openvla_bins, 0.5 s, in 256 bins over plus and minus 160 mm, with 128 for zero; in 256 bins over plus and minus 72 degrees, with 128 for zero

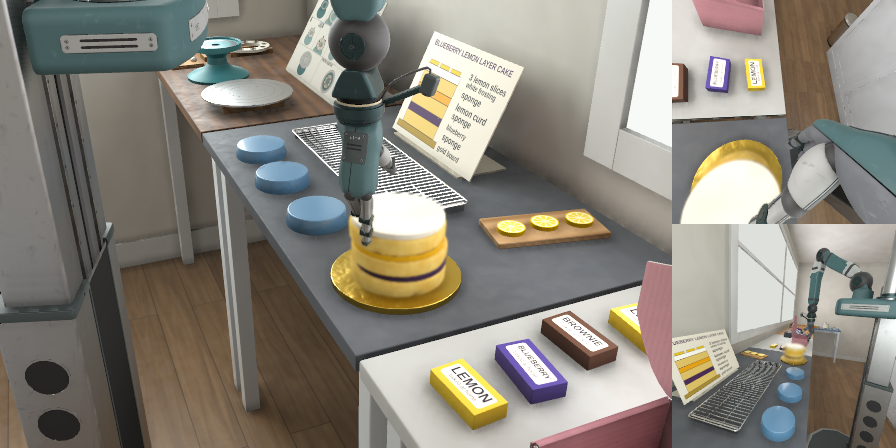R 59 -30 1004, 27 46 85, -33 87 -36, 71, tips 15 -12 123, 15 104 124, 6 43 74. Camera 1469, -1 -89 -46

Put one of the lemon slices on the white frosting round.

162 96 170 123 87 92 109 128 142 124 128 113 122 128 128 128
